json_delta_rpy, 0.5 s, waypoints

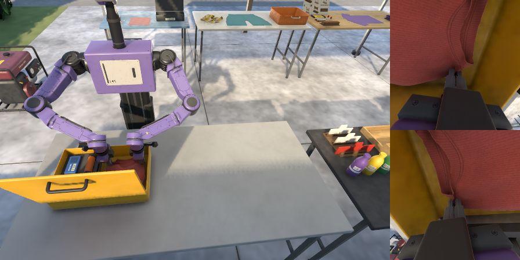R 438 -108 30, -14 0 -99, 99 -2 -14, 5. L 441 69 30, -14 1 -99, -99 1 14, 6. Base. Camera 1203 246 999, -71 11 -70, 12 99 3

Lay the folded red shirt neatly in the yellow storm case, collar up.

{"right": {"position": {"x": -7.9, "y": -0.4, "z": -0.6}, "rotation": {"roll": 0.0, "pitch": 0.0, "yaw": -0.5}, "grip": 0.26}, "left": {"position": {"x": -7.8, "y": -0.3, "z": -1.1}, "grip": 0.25}}
